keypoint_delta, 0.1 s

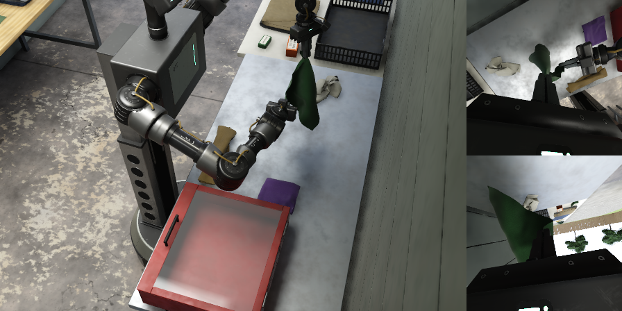R 175 1341 1365, 29 47 83, -94 0 33, 2. L 241 1136 1422, 10 98 -14, -82 0 -57, 2. Base. Camera 1545, -2 77 64, 100 3 0

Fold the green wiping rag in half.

R495478479500526484491526487 L499505498503499503495499497 B500500500
